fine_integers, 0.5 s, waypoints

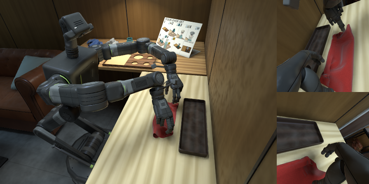R 587 -143 74, -8 -1 -100, 65 -76 -4, 75, tips 15 2 124, 24 92 125, 6 92 125, -10 40 66, -22 39 59. L 586 75 73, -11 -6 -99, -64 77 2, 75, tips 15 -2 125, 24 -92 125, 7 -92 126, -10 -40 66, -21 -39 60. Base. Camera 678 -723 696, -27 76 -59, 95 29 -7
58669,-14300,7357,-29298,-10790,1320,7513,1497,166,12424,2385,9205,12514,600,9155,12522,-1005,3997,6635,-2157,3870,5945,58599,7544,7336,10315,-28390,327,7525,1528,-165,12466,2389,-9203,12538,671,-9177,12554,-1005,-4016,6605,-2147,-3911,5964,0,0,0

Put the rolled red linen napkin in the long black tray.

54289,-15439,6191,-24546,-19046,7,7502,1495,193,12428,2380,9211,12511,595,9174,12524,-1020,4017,6566,-2107,3919,5919,54231,8472,6235,18828,-24354,597,7547,1536,-136,12418,2385,-9214,12536,676,-9195,12556,-1023,-4011,6544,-2119,-3912,5981,-5,-5,-2
